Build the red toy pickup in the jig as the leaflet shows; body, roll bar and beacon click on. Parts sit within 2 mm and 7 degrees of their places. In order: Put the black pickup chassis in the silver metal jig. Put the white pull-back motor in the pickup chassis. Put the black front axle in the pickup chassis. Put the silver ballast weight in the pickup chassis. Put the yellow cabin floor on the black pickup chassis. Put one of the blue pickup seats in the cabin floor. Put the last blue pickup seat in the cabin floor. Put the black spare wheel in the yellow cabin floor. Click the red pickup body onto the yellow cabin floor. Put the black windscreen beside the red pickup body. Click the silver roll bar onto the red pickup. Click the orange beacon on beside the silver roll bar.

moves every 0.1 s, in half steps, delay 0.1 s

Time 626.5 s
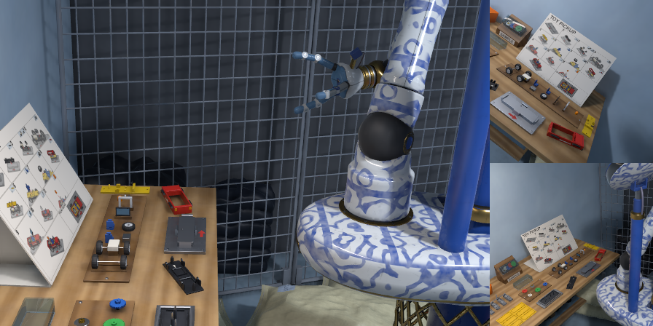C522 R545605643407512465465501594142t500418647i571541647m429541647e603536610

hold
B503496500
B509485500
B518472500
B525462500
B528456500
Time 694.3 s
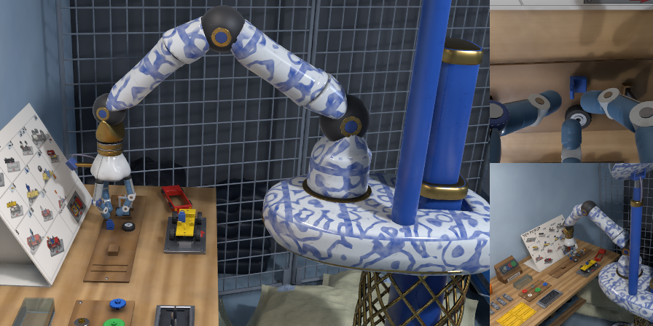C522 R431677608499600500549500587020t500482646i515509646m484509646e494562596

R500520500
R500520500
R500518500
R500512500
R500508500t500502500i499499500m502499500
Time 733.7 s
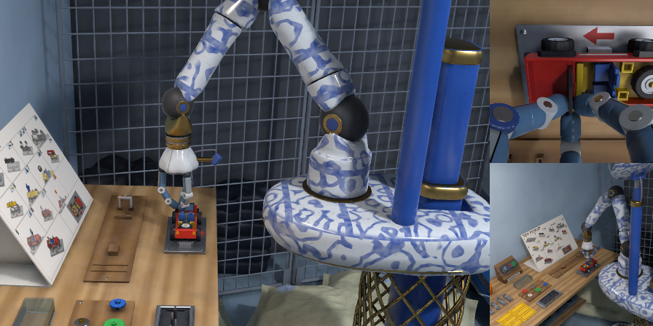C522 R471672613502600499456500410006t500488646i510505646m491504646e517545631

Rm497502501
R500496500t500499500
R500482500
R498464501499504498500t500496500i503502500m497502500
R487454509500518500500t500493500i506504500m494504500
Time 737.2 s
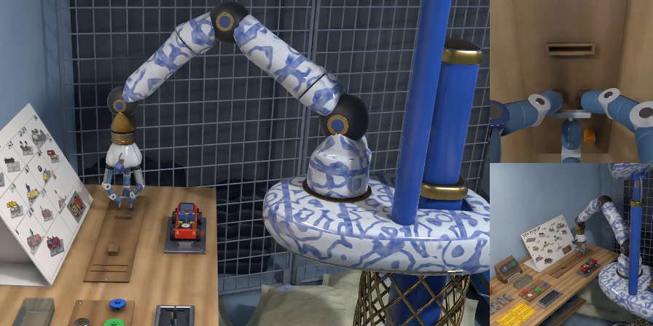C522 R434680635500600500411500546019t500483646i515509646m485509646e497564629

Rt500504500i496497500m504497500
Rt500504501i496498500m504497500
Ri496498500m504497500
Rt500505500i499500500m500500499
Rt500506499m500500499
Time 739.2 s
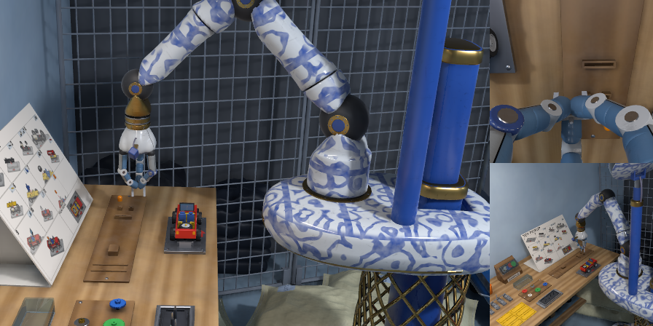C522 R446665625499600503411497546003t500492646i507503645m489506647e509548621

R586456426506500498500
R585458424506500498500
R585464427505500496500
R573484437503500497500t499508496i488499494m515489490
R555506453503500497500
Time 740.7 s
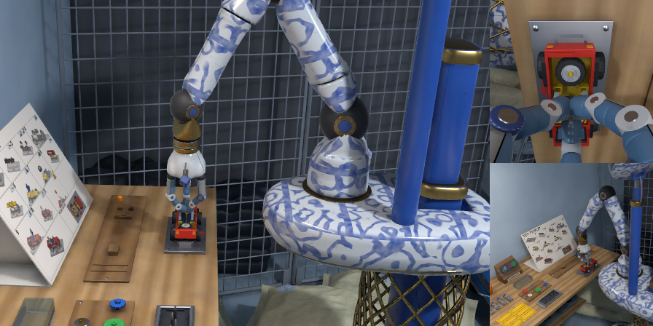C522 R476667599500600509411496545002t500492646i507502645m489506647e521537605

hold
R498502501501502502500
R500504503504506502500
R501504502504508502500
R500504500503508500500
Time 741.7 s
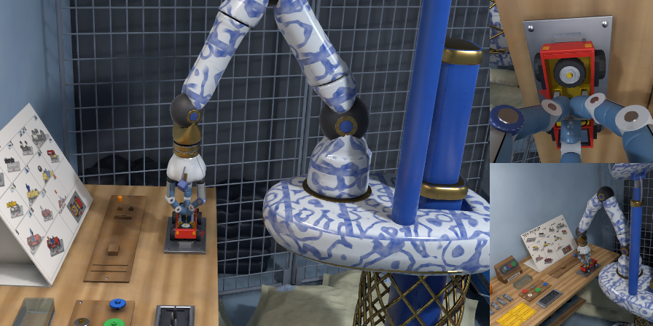C522 R476669600500599512413494550002t500492646i507502645m489506647e519537603

R500506500i488497494
R500506500
R500506500
R501504502
hold
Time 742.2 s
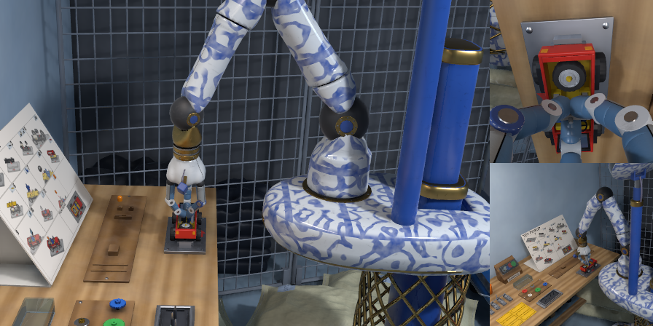C522 R476671600500599512413494550002t500492646i506502645m489506647e518538603

hold
hold
Rt500506497i492498496m510493495
Rt500501499i498500499m502498499
Rt500499500i501500500m499500500
Rt500499500i501501500m499501500
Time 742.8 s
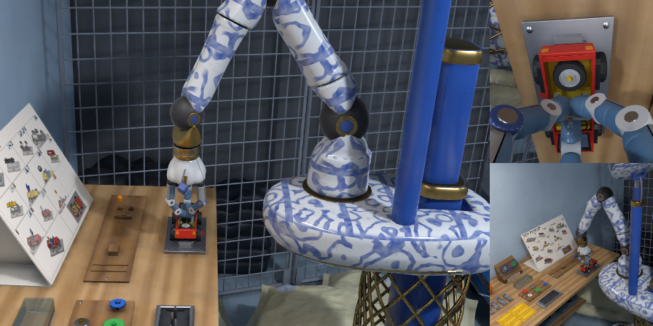C522 R476671600499599512413494550004t500491646i507502645m488506647e518538603

Rt500498500i502501500m498501500
Rt500498500i502502500m498501500
Rt500496500i504503500m496502500
Rt500496500m496503500
Rm495503500
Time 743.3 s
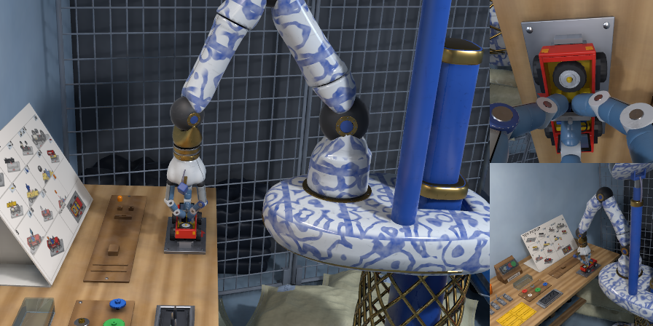C522 R476671600500599512413494550010t500487646i510504645m487507647e518538603

Rt500499500i501501500
R500498500t500501500
R500490500i499500500m496502502
R501482502498500501500m497502502
R501478504493500501500t500499500i500501501m501500501
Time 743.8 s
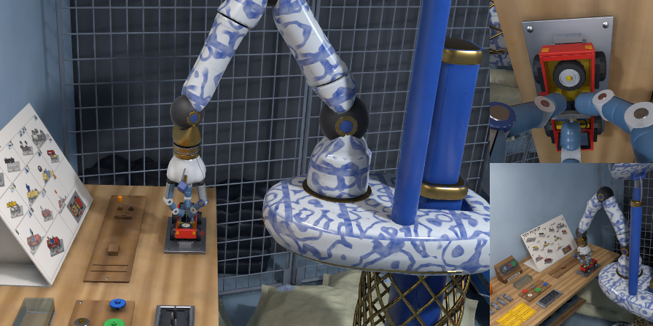C522 R476669600499599511413494550015t500486646i512506645m482510647e518538603

R501480507486500499500t500503500i499501501m504498499
R501488510483500499500t500504500i498500501m507496499
R499494508486500499500i497499501
R500500503492500499500t500504501i497498501m505497500
Rt500504500i496498500m505497499
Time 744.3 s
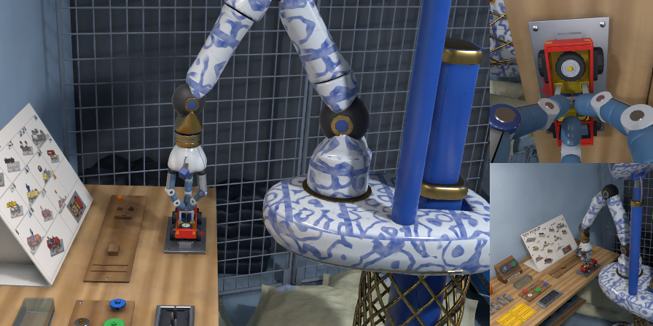C522 R476666601500600501413499550008t500490646i510506647m487507647e522536610

R500502500t500504500i495497500m505497500
R498502501t500504500i495497500m505497500
R498504501m504498500
R500504500t500502499i497498498m502499499
R501506502t500507497i491494495m508496496
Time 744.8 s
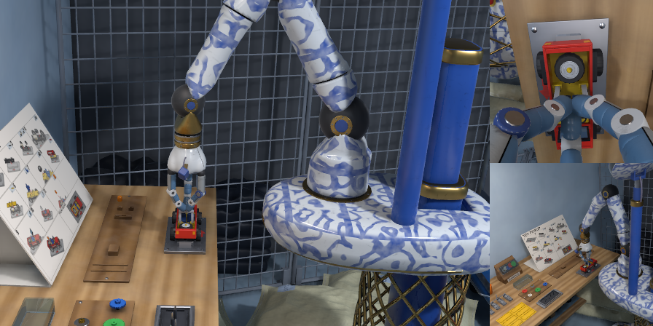C522 R476667601500600500413500550000t500494648i506504648m492505648e522536610

R501510502t500507496i491494494m509495495
R500512500t500506497i493495496m508495496
R500516500i493495495m506496496
R500518500i493495496
R500520500m506496497
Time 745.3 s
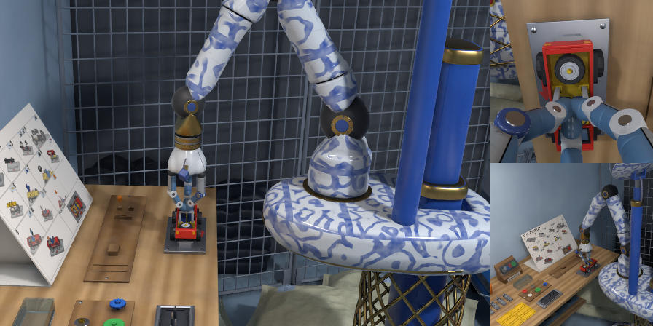C522 R476667601499600500413500550000t500496646i504502646m495503646e521537610

hold
hold
hold
R501502502
R500482503t500504498i495497497m504497497
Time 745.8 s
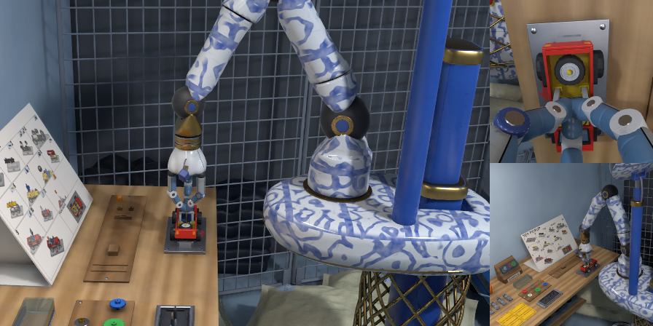C522 R476667601499600500413500550000t500495646i504502646m495503646e521537610

R491458511t500502499i497498498m501500499
R478444524t500497499i503501499m497502500
R452470549t500492499i507504499m493504500
R428508573t500487499i511506499m489507500
R416532583500498500500t500489500m491505500
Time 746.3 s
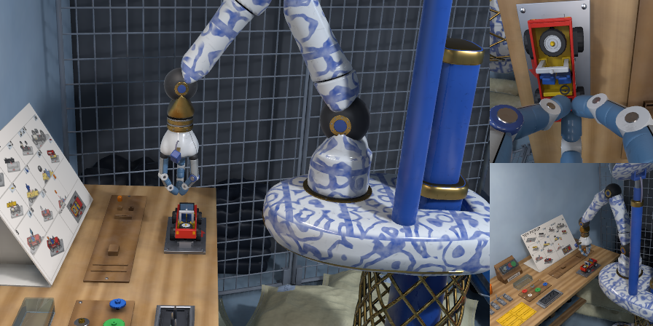C522 R469660609500600500413500550005t500489646i509505646m491505646e525535612

R419538583e438554553
R420540582m497501501e441560554
R419542583
R419542583
R420542582
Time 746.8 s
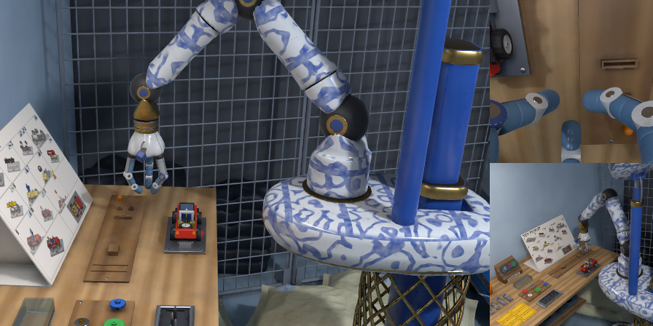C522 R447670631501600500413501549024t500480646i517510646m483510647e509550626

R422540578500498503500
R429538571
R445528555
R462518535
R480510517
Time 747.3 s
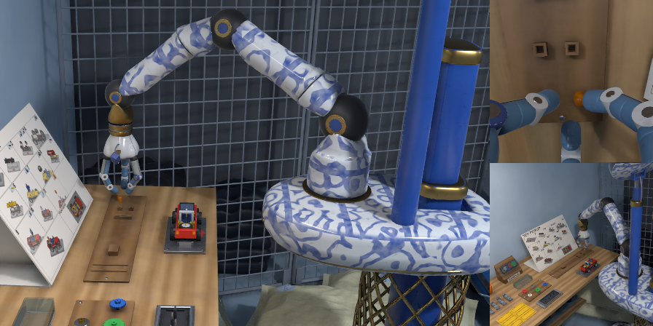C522 R430679649501600499413501549024t500480646i517510646m482510647e497569636

hold
hold
hold
R500514500501506502500
R500528500501512502500
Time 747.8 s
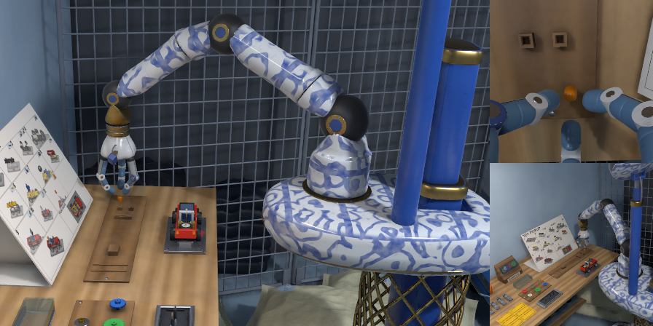C522 R428680650499600500413500549024t500480646i517510646m482510647e496572637

R502530499500510500500
R502520499
R500512500
R500506500t500502500i498499500m503498499
R500504500t500504500i496498500m505498500
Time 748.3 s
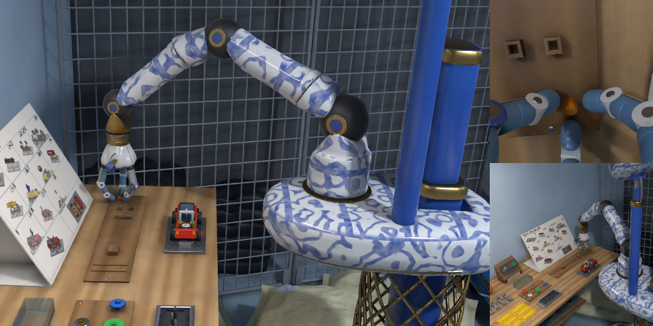C522 R428686650499600500416499554024t500480646i517510646m483509647e494575636

Rt500504500
Rt500504500i496497500m504498500
Rt500504500i496497500m504498500
Rt500504500i496497500m504498500
Rt500504500i496497500m504498500
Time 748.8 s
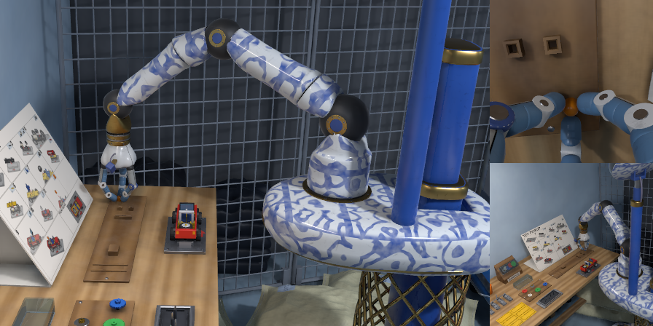C522 R428686650499600500416499554012t500486646i512507647m488507646e494575636

Rt500499500i501500500m504498500
Rt500503499i496497498m503498498
Rt500508496i490494494m509495494
Rt500513494i484491490m514492491
Rt500513493i483490490m515492491
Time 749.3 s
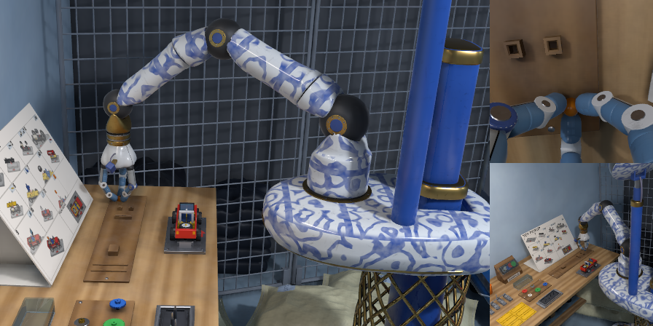C522 R428686650499600500416499554008t500487646i510506646m491505646e494575636

R500500500i484490490m514492491
R500488500
R505472496i485490490
R524454476
R547446454500498500500
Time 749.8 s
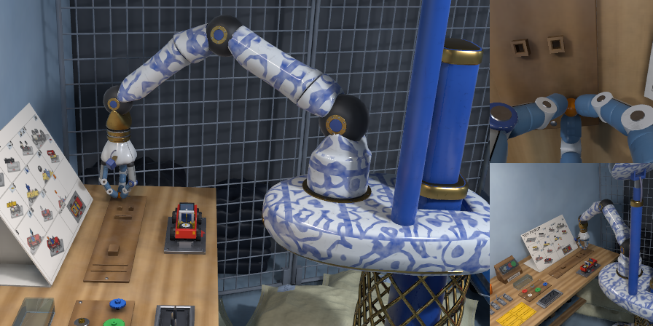C522 R429682649499600500416499554007t500488646i510507646m491505645e495573636

R568444431500496500500
R578450419500494497500
R584454414500494497500e554420462
R587458412500494497500e558428460
R589458413
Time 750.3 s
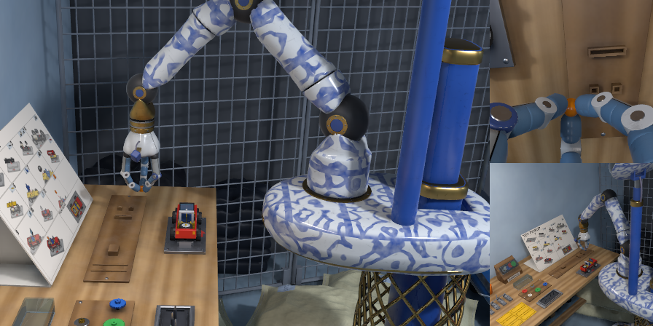C522 R448669630498600501414498550007t500488646i510507646m491505645e507552627

R587460412497496497500
R586462410497494497500
R586468413500494497500
R575486425500496497500i485489490m513493492
R558508442
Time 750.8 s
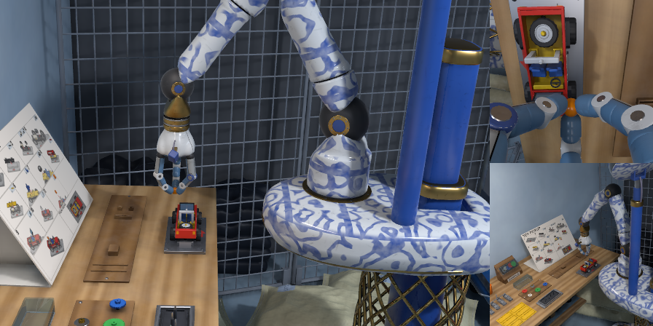C522 R470659607499600501411498546007t500488646i510507646m491505645e524536614

R531524468497498497500
R511532488499498498500
R500522497
hold
hold
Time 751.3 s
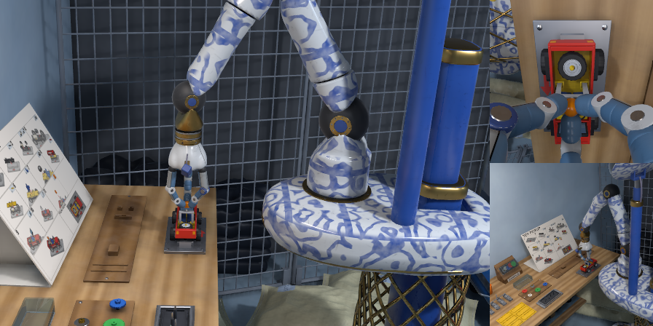C522 R476665601500600500411500545007t500488646i510506646m491505646e524535611

R500502503497500500500
R498506504496500501500
R498506504496502501500
R498504501496502501500i486488490
R498502501
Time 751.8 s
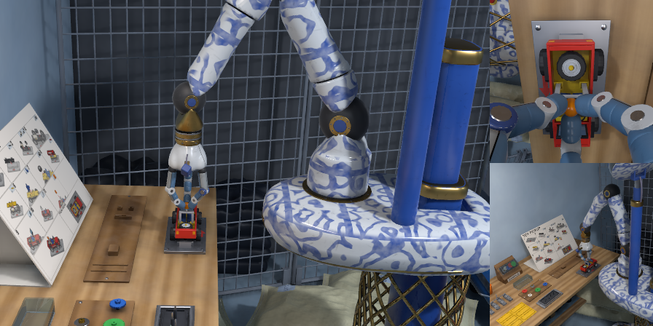C522 R476666602499600498411500546007t500488646i510506646m491505646e523536612

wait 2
R500500500
hold
R500502500
R502504499
R502506499
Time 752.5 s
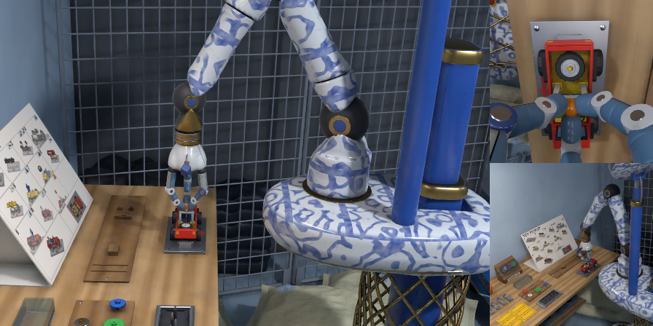C522 R476666602499600497411501546007t500487646i510506646m491505645e523536613

R500506500
R500506500
R500504500
hold
hold
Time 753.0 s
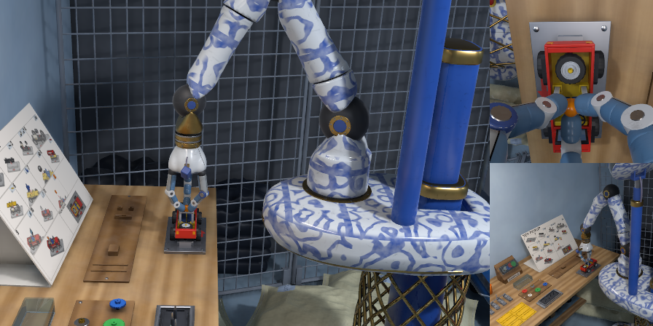C522 R476667602499600497411501546007t500488646i510506646m491505645e522537613

Rt500506497i492494496m506496497
Rt500501500i499500500m501500500
Rt500499500i501500500m499501500
Rt500498500i501501500m499501500
R501504502i502501499m498501499
Rt500497500i502501500m498501500
R500502500t500497500i503501500m497501500
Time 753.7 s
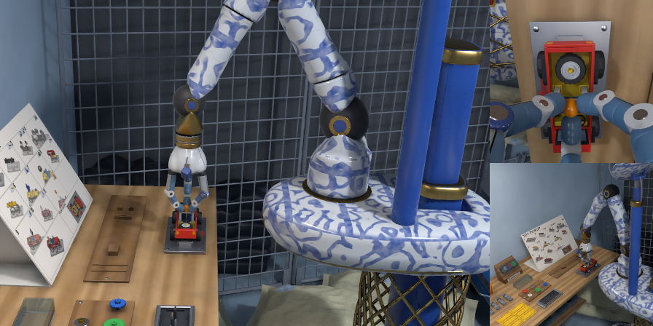C522 R476667602499600497411501546012t500485646i512507646m489506646e522537613

Rt500497500m498501500
R500496500i503502500
R500488500t500501500
R500482500t500501500m499501500
R500480500503500500500t500500501i501500501m498501501
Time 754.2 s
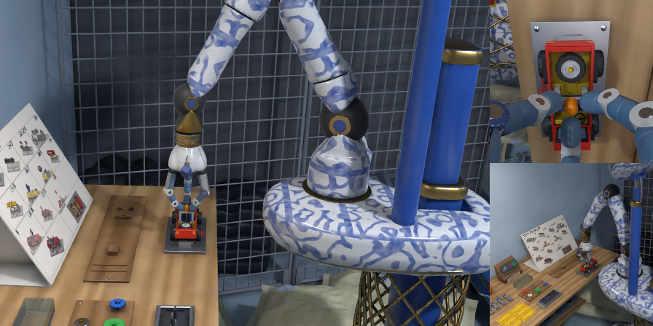C522 R476666602499600497411501546017t500483646i515509646m487507645e522536613

R502482499504500499500t500504501i497498501m502499501
R500490497504500499500
R500496500504500499500t500505500i496497500m504498501
R500500500t500506500i495497500m504498500
R500502500t500506500i495497500m505498500
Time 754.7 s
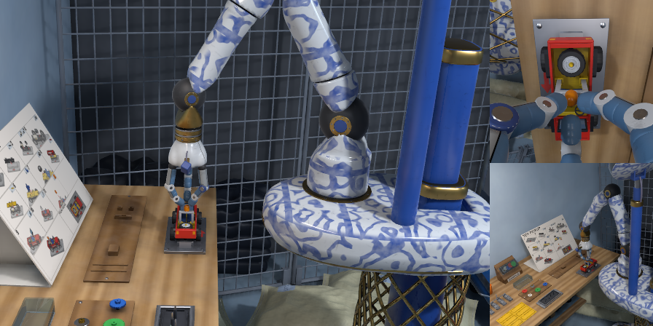C522 R476663602499600500411499546011t500488647i512507647m489506647e525535611

Rt500506500i495497500m505497500
R500502500t500505500i495497500m505497500
R500504500t500502499i496498499
R500506500t500506498i494497497m506496497
R500508500t500507497i493496496m506496496
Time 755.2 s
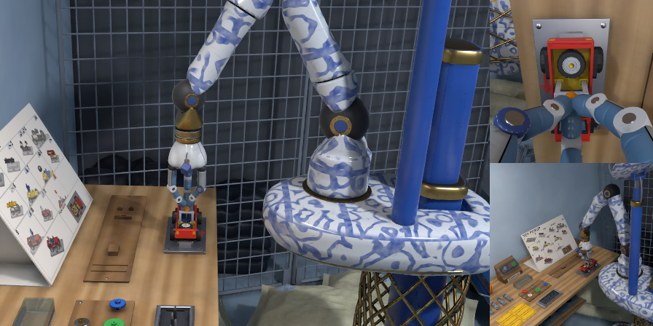C522 R476664601499600500411499546000t500493648i507504648m493504648e524535611

R500510500t500510496i490494494m510494494
R500512500t500508496i491495495m509495495
R498516501
R500518503
R501518502
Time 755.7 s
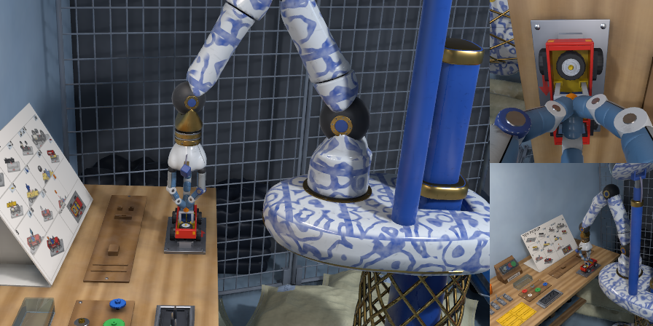C522 R476665601499600500411499546000t500495647i507505647m494505647e523536611

hold
hold
hold
R501498502
R498474501500500500500
R490440501501498510500i491494495
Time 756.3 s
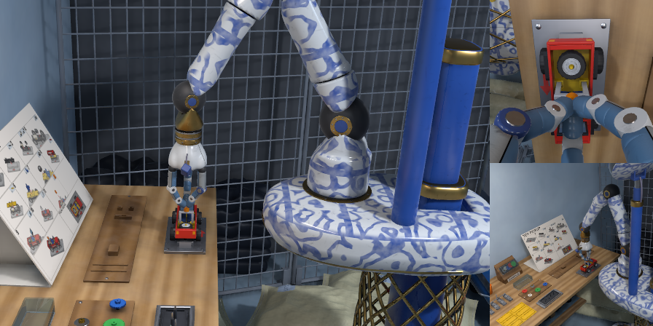C522 R476664601499600500411499546000t500494647i507505647m494505647e524535611

R482410500500498521500m508494495
R467400499499500538500t500498499i500499498m500499498
R455402499499500551500t500481501i515508500m485508500
R457422500499500545500t500470500i525514500m475514500
R469448500500500534500t500473499i524514500m475514500
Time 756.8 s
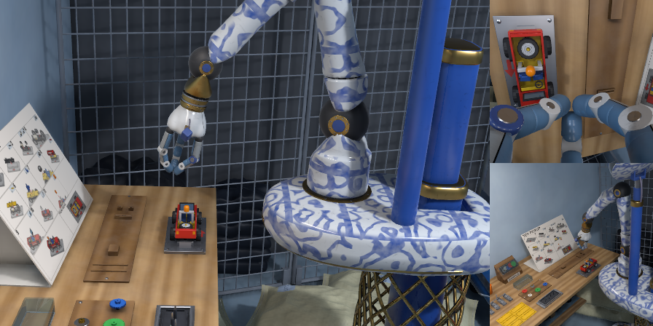C522 R467641601469595500415473546012t500485647i512507646m488507647e545527605

R482476500500500518500t500483499
hold
hold
R500500500
hold
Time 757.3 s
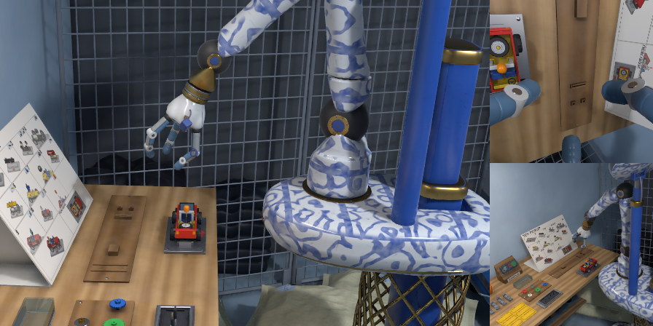C522 R463636601459591500419464546060t500462647i532519646m467519647e552526603

hold
hold
hold
hold
hold
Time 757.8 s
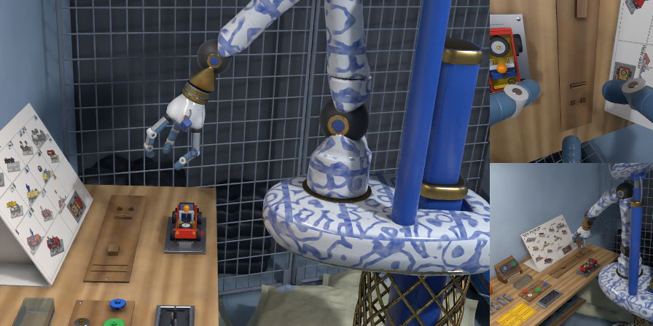C522 R463636601459591500419464546060t500462647i532519646m467519647e552526603

done
